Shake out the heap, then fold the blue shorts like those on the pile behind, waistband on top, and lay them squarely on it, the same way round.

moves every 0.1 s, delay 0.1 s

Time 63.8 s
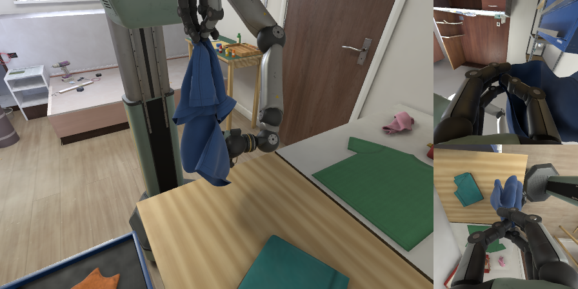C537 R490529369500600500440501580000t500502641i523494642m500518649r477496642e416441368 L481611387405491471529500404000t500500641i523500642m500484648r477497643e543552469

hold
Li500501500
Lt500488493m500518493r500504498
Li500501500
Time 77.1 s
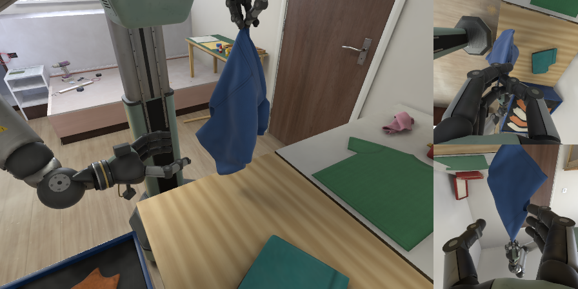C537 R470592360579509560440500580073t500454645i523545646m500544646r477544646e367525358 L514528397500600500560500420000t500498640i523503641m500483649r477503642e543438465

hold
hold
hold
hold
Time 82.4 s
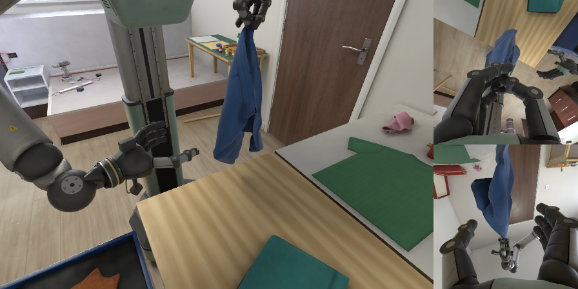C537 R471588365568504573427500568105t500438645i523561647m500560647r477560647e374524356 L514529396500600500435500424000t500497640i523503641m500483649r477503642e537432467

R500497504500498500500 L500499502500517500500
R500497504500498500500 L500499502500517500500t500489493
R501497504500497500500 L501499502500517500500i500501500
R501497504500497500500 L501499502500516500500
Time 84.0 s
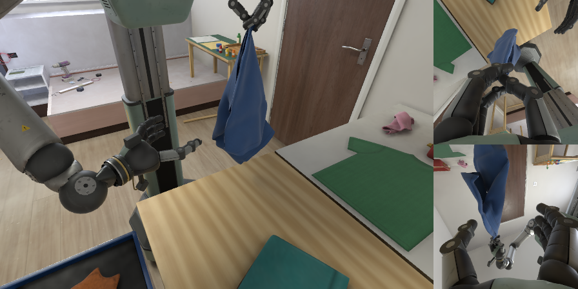C537 R471585368558501582418500558105t500438645i523561647m500560647r477560647e379523354 L514529397500600500401500511000t500497640i523504641m500483649r477504642e530426469

hold
hold
hold
hold
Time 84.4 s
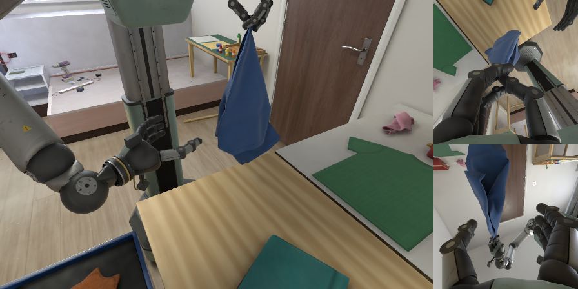C537 R471585369558500582418501558105t500438645i523561647m500560647r477560647e379524354 L514529397500600500401500514000t500497640i523504641m500483649r477504642e530426469

L500499502
hold
hold
hold
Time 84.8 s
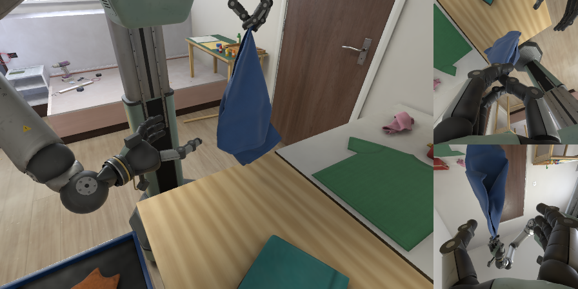C537 R471585369558500582418501558105t500438645i523561647m500560647r477560647e379524354 L514529397500600500401500514000t500497640i523504641m500483649r477504642e530426469

hold
hold
hold
hold
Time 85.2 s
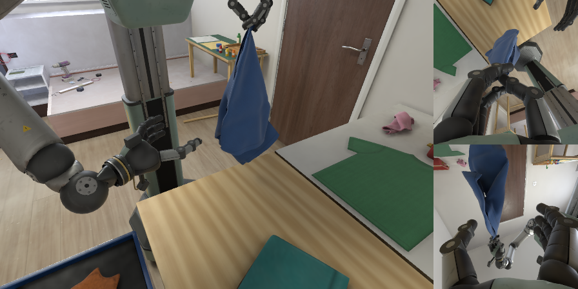C537 R471585369558500582418501558105t500438645i523561647m500560647r477560647e379524354 L514529397500600500401500514000t500497640i523504641m500483649r477504642e530426469

hold
hold
hold
hold
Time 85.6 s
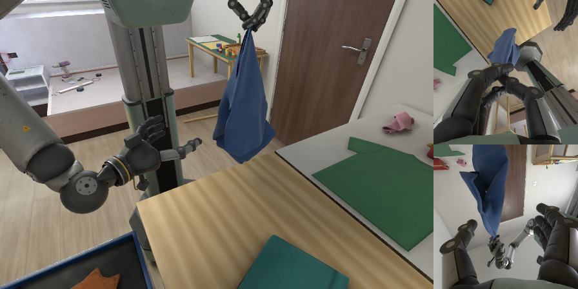C537 R471585369558500582418501558105t500438645i523561647m500560647r477560647e379524354 L514529397500600500401500514000t500497640i523504641m500483649r477504642e530426469

hold
hold
hold
hold
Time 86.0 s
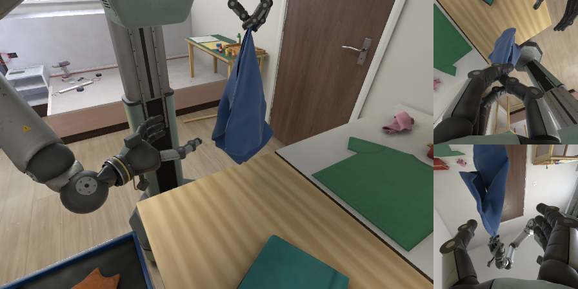C537 R471585369558500582418501558105t500438645i523561647m500560647r477560647e379524354 L514529397500600500401500514000t500497640i523504641m500483649r477504642e530426469

hold
hold
hold
hold
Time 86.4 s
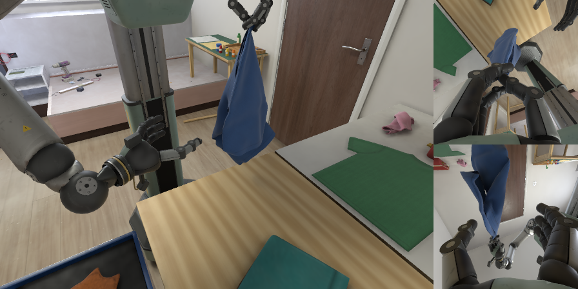C537 R471585369558500582418501558105t500438645i523561647m500560647r477560647e379524354 L514529397500600500401500514000t500497640i523504641m500483649r477504642e530426469

hold
hold
hold
hold
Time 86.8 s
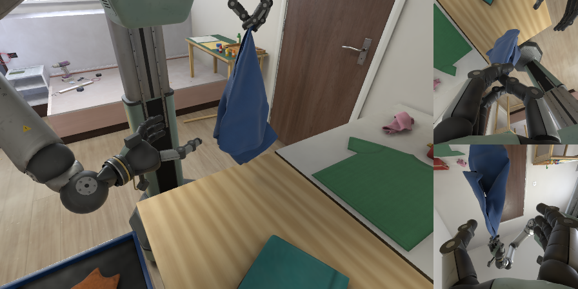C537 R471585369558500582418501558105t500438645i523561647m500560647r477560647e379524354 L514529397500600500401500514000t500497640i523504641m500483649r477504642e530426469

hold
hold
hold
hold
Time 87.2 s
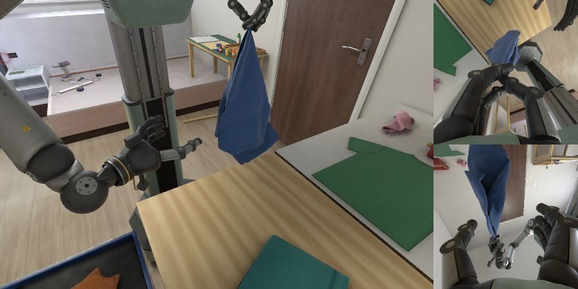C537 R471585369558500582418501558105t500438645i523561647m500560647r477560647e379524354 L514529397500600500401500514000t500497640i523504641m500483649r477504642e530426469

hold
hold
hold
hold
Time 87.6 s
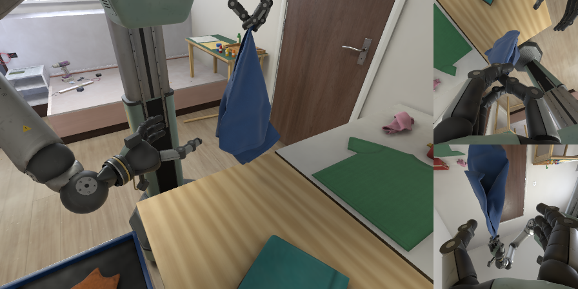C537 R471585369558500582418501558105t500438645i523561647m500560647r477560647e379524354 L514529397500600500401500514000t500497640i523504641m500483649r477504642e530426469

hold
hold
hold
hold
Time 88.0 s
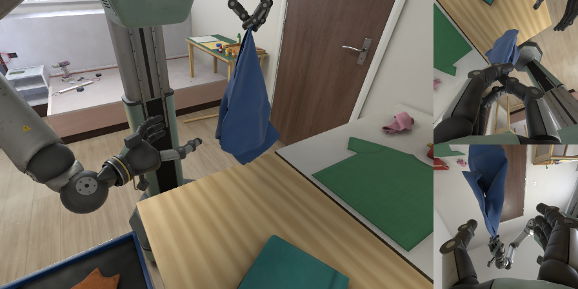C537 R471585369558500582418501558105t500438645i523561647m500560647r477560647e379524354 L514529397500600500401500514000t500497640i523504641m500483649r477504642e530426469

hold
hold
hold
hold
